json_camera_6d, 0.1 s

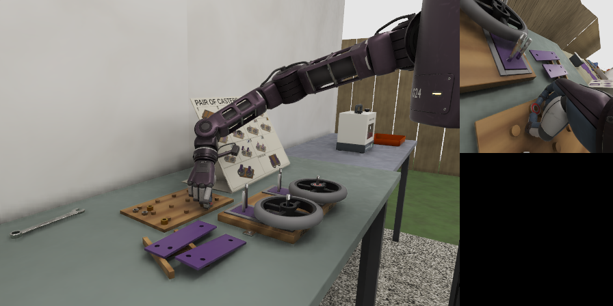R -56 137 802, -1 98 21, -7 21 -98, 8, tips 15 24 90, 15 53 91, 5 36 57, -8 34 51, -18 33 46. Base. Camera 307, 1 -98 -21
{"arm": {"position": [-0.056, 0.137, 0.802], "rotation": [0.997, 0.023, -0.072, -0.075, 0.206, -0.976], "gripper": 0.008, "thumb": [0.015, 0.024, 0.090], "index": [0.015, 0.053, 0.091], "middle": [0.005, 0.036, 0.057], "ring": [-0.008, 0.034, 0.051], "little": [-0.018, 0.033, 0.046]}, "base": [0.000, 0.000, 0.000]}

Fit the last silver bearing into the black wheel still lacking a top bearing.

{"arm": {"position": [-0.056, 0.135, 0.802], "rotation": [0.997, 0.023, -0.072, -0.075, 0.206, -0.976], "gripper": 0.000, "thumb": [0.015, 0.027, 0.089], "index": [0.015, 0.049, 0.090], "middle": [0.005, 0.036, 0.055], "ring": [-0.008, 0.034, 0.050], "little": [-0.017, 0.033, 0.045]}, "base": [0.000, 0.000, 0.000]}
